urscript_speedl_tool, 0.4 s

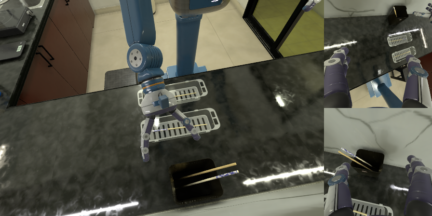R -10 412 125, 24 55 -80, -92 -13 -37, 126, tips 0 -75 146, 12 74 147, -12 74 147. L 434 274 421, -35 82 -46, -94 -30 18, 126, tips 0 75 145, 12 -74 147, -12 -74 147. Camera 668, -7 86 50, 100 8 0

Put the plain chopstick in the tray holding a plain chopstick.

speedl(in_tool([-0.019, -0.186, 0.058, 0.47, 0.34, -1.20]), a=5) # right
rq_move(0) # right
set_thumb([0.000, 0.000, 0.000]) # right
set_index([0.000, 0.000, 0.000]) # right
set_middle([0.000, 0.000, 0.000]) # right
speedl(in_tool([0.000, 0.000, 0.000, 0.00, 0.00, 0.00]), a=5) # left
rq_move(0) # left
set_thumb([0.000, 0.000, 0.000]) # left
set_index([0.000, 0.000, 0.000]) # left
set_middle([0.000, 0.000, 0.000]) # left
